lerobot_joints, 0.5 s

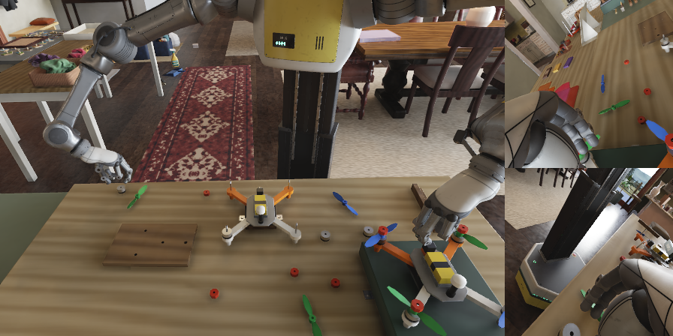R joints 36 68 -83 48 -44 77 26, 432 -550 877, 0 1 -100, -50 87 1, 41, tips 14 22 134, 26 79 135, 7 79 135, -11 44 71. L joints 61 94 -105 122 37 -9 39, 495 394 1040, 1 0 -100, -77 64 0, 31, tips 15 -27 134, 25 -74 135, 7 -74 135, -11 -44 71. Torso joints 917. Base. Camera 1029 220 1532, -74 -31 -59, -37 93 -3
{"right_j1.pos": 36.1, "right_j2.pos": 67.9, "right_j3.pos": -82.8, "right_j4.pos": 47.9, "right_j5.pos": -44.4, "right_j6.pos": 77.5, "right_j7.pos": 26.3, "right_grip.pos": 39, "right_thumb_x.pos": 13.9, "right_thumb_y.pos": 22.0, "right_thumb_z.pos": 134.1, "right_index_x.pos": 25.5, "right_index_y.pos": 78.8, "right_index_z.pos": 135.3, "right_middle_x.pos": 7.1, "right_middle_y.pos": 79.0, "right_middle_z.pos": 135.1, "right_ring_x.pos": -10.6, "right_ring_y.pos": 43.7, "right_ring_z.pos": 71.1, "left_j1.pos": 60.7, "left_j2.pos": 93.9, "left_j3.pos": -105.5, "left_j4.pos": 122.2, "left_j5.pos": 37.3, "left_j6.pos": -9.0, "left_j7.pos": 38.6, "left_grip.pos": 29, "left_thumb_x.pos": 14.8, "left_thumb_y.pos": -27.5, "left_thumb_z.pos": 134.1, "left_index_x.pos": 25.4, "left_index_y.pos": -74.1, "left_index_z.pos": 135.2, "left_middle_x.pos": 6.7, "left_middle_y.pos": -74.4, "left_middle_z.pos": 135.3, "left_ring_x.pos": -10.8, "left_ring_y.pos": -43.7, "left_ring_z.pos": 71.0, "t1.pos": 917.1, "forward.pos": 0.0, "left.pos": 0.0, "turn_left.pos": 0.0}

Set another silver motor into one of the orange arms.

{"right_j1.pos": 36.0, "right_j2.pos": 67.3, "right_j3.pos": -83.0, "right_j4.pos": 47.2, "right_j5.pos": -44.7, "right_j6.pos": 77.0, "right_j7.pos": 26.2, "right_grip.pos": 39, "right_thumb_x.pos": 13.9, "right_thumb_y.pos": 21.2, "right_thumb_z.pos": 134.0, "right_index_x.pos": 25.3, "right_index_y.pos": 79.2, "right_index_z.pos": 135.6, "right_middle_x.pos": 7.1, "right_middle_y.pos": 78.9, "right_middle_z.pos": 135.0, "right_ring_x.pos": -10.6, "right_ring_y.pos": 43.7, "right_ring_z.pos": 71.2, "left_j1.pos": 60.7, "left_j2.pos": 93.9, "left_j3.pos": -105.5, "left_j4.pos": 122.2, "left_j5.pos": 37.4, "left_j6.pos": -9.0, "left_j7.pos": 38.6, "left_grip.pos": 29, "left_thumb_x.pos": 14.5, "left_thumb_y.pos": -26.8, "left_thumb_z.pos": 134.0, "left_index_x.pos": 25.4, "left_index_y.pos": -73.3, "left_index_z.pos": 135.2, "left_middle_x.pos": 6.7, "left_middle_y.pos": -75.0, "left_middle_z.pos": 135.3, "left_ring_x.pos": -11.0, "left_ring_y.pos": -43.5, "left_ring_z.pos": 70.4, "t1.pos": 917.1, "forward.pos": 0.0, "left.pos": 0.0, "turn_left.pos": 0.0}
